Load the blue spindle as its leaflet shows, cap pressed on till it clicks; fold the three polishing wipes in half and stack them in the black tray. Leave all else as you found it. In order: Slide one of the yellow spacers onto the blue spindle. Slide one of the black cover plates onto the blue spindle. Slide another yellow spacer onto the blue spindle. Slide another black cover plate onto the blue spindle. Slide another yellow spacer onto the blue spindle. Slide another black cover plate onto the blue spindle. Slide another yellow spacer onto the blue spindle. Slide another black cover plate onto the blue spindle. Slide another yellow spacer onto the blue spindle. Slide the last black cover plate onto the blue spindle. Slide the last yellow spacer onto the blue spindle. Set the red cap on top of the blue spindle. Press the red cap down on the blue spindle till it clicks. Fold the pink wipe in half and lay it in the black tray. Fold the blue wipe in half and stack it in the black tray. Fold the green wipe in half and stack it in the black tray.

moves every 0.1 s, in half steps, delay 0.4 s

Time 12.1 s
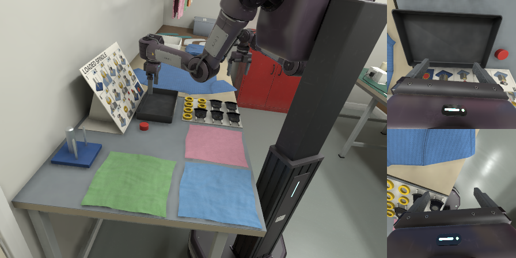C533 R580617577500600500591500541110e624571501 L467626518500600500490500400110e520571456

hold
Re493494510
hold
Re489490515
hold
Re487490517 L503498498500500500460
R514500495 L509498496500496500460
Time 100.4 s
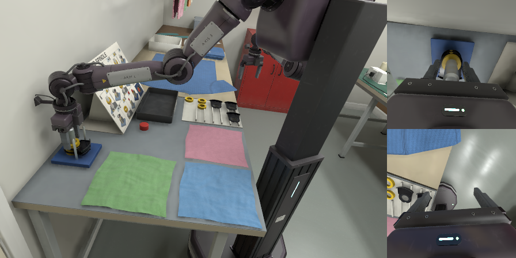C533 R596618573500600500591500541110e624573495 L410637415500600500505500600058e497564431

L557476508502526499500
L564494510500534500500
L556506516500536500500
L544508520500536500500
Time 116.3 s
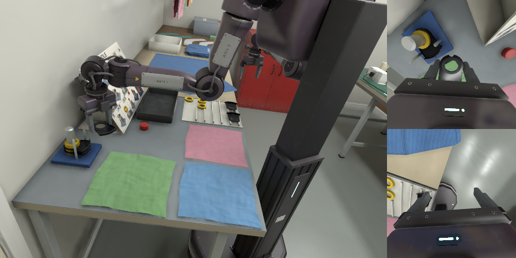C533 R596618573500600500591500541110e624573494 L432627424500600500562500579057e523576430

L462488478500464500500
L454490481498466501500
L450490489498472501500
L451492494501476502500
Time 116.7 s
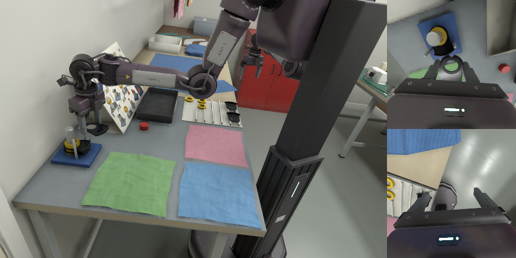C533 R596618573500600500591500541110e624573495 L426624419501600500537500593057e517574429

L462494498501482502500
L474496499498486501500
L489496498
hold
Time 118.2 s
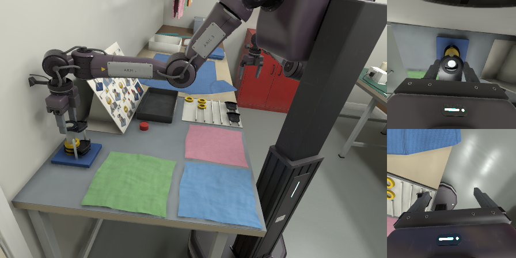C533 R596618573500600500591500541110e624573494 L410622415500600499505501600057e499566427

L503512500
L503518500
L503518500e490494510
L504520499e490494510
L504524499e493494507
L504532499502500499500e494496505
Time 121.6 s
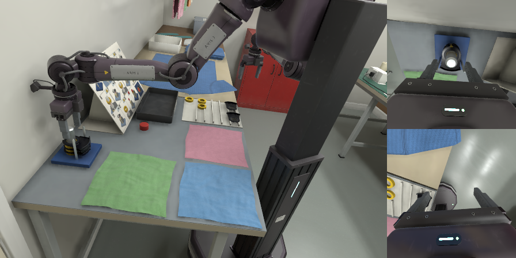C533 R596618573500600500591500541110e624573494 L413625416500600500507500600068e501567429

L568528574500532497500
L564526575500532497500
L563522578500532500500
L563518580501532502500
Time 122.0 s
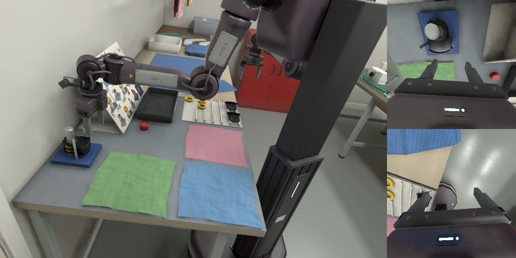C533 R596618573500600500591500541110e624573495 L431626424499600500524500597068e519574429

L560512583502530499500
L556510585502530499500
L553508587500530500500
L552506589500528500500
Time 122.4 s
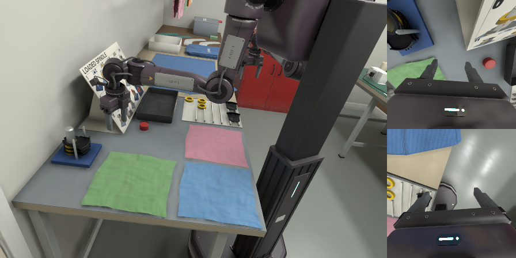C533 R596618573500600500591500541110e624573495 L445632442500600500547500588068e533577431

L552504589500528500500
L550502587502528499490
L550502587503528500500
L552502589501528502500
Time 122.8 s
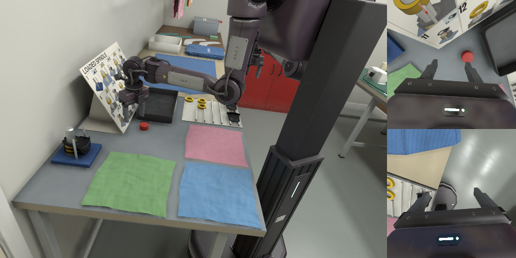C533 R596618573500600500591500541110e624573494 L457635461500600499566500575068e541577430

L555502586500526500500
L555502586502526499500
L556502585502526499500
L558502584500526500500
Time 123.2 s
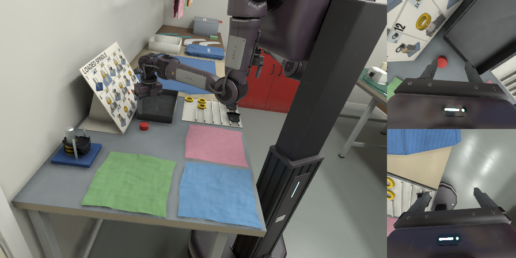C533 R596618573500600500591500541110e624573494 L468636481500600500581500559067e542577429

L558502584500526500500
L560502583502524499500
L561502582502524499500
L561502582502524499500
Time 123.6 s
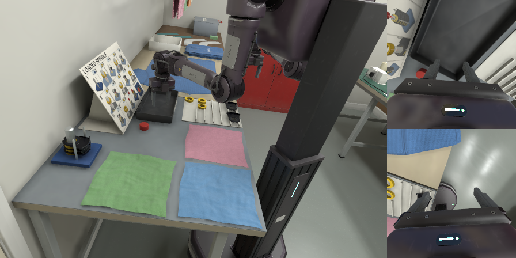C533 R596618573500600500591500541110e624573494 L481637501500600500591500541058e539577431

L561502582503522500500
L563502580501522502500
L562502579500524500500
L558502577502524499500
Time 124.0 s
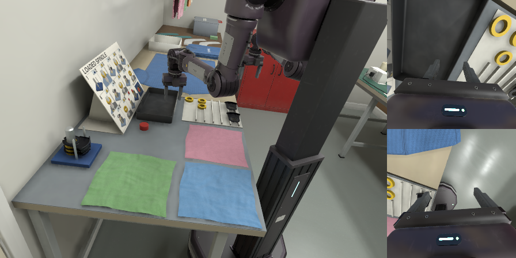C533 R596618573500600500591500541110e624573494 L494638520500600499597500523058e536577439

L550510565502520499500
L541522550500514500500
L524532527500508500500
L509538509
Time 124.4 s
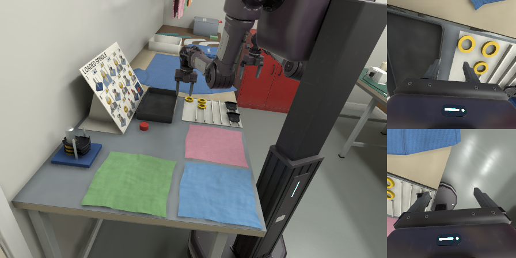C533 R596618573500600500591500541110e624573494 L507639538500600500600500505058e534575450

L502538499
L499530498
L499516498
L500504497
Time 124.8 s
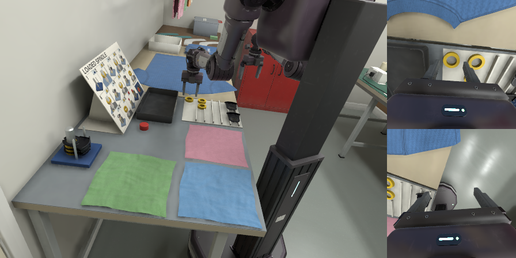C533 R596618573500600500591500541110e624573494 L514645548500600499600500496058e535571461

hold
hold
hold
hold
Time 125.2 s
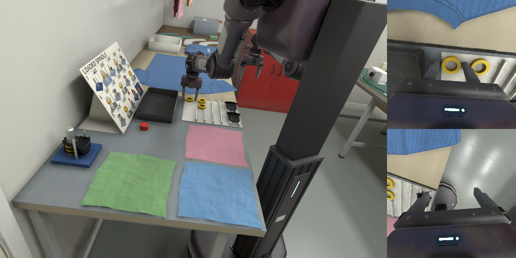C533 R596618573500600500591500541110e624573494 L514650548500600499600500496058e535570463

L498500497
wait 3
L500498497502500499460
L500498497502500499460
L500498497500500500460
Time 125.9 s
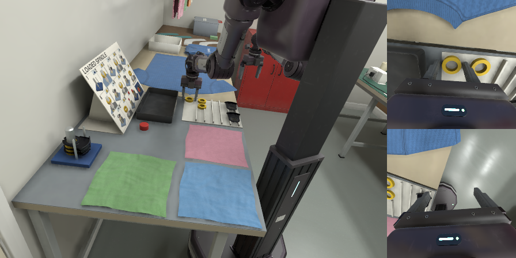C533 R596618573500600500591500541110e624573494 L514651548500600500600500496058e535570463

hold
hold
L500500497500500500460
L500500497500500500490
L500500497500500500490
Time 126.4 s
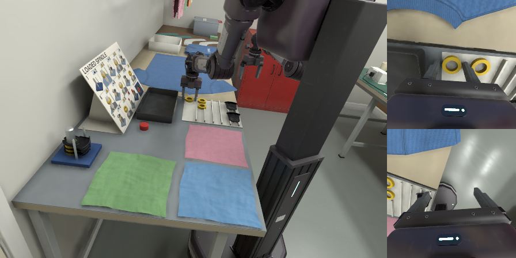C533 R596618573500600500591500541110e624573494 L514650547500600500600500496057e535570462

L500500497500500500490
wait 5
L500484497
L499468496
L493454490500498500500
L485448479500494500500
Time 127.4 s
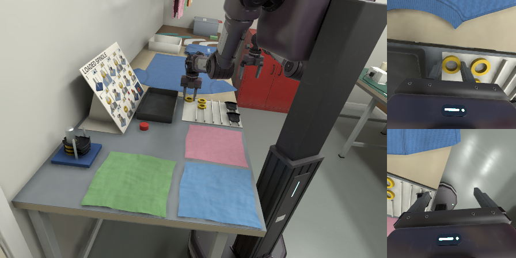C533 R596618573500600500591500541110e624573494 L514650547500600500600500496044e535570463

L469462453500488500500
L451480432500482500500
L440490417500478500500
L438492414500476500500
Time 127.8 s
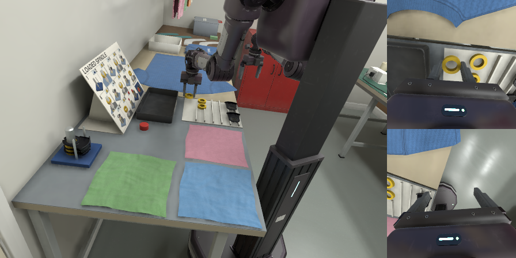C533 R596618573500600500591500541110e624573494 L513643546500600500600500497044e535572460

L438494414500476500500
L439494416498476501500
L441492415498474501500
L441492415500474500500
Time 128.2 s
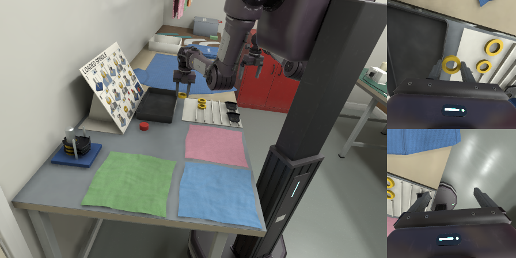C533 R596618573500600500591500541110e624573494 L502639531500600500599500512044e535575448

L442494413500476500500
L442494413498476501500
L444494412498474501500
L444494409500474500500
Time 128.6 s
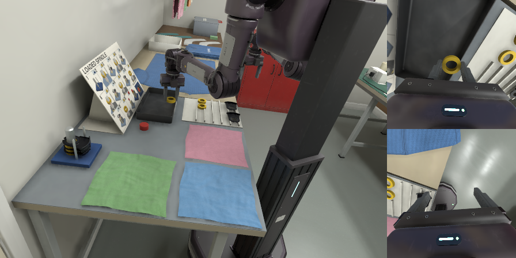C533 R596618573500600500591500541110e624573494 L488637512500600500595500531044e537577437

L447494410500474500500
L450492410500472500500
L449494409498472501500
L450494410498472501500
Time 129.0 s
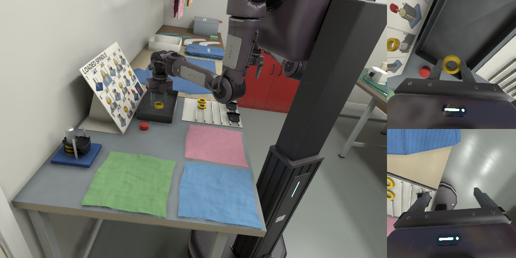C533 R596618573500600500591500541110e624573494 L475636493500600500587500549044e540577431

L452494409500472500500
L450492407500472500500
L450490407498472501500
L449488409498472501500
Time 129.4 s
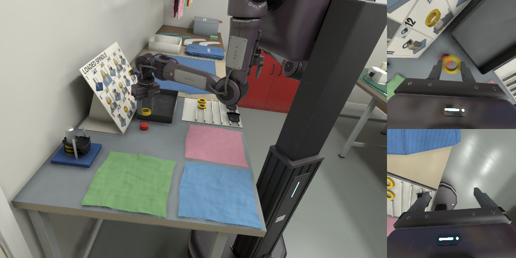C533 R596618573500600500591500541110e624573494 L463635473500600500575500566044e543577430

L448486411500472500500
L445482414500472500500
L444478415498472501500
L440474417498472501500
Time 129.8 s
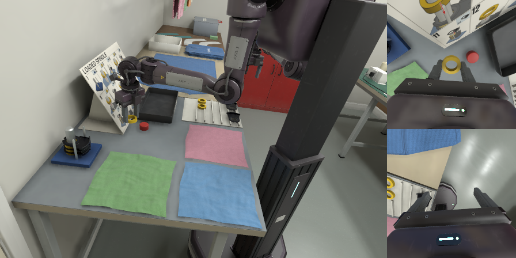C533 R596618573500600500591500541110e624573494 L452633452500600500559500581044e540577431

L440470420500472500500
L439468426500472500500
L434470436498474501500
L430472452498476501500
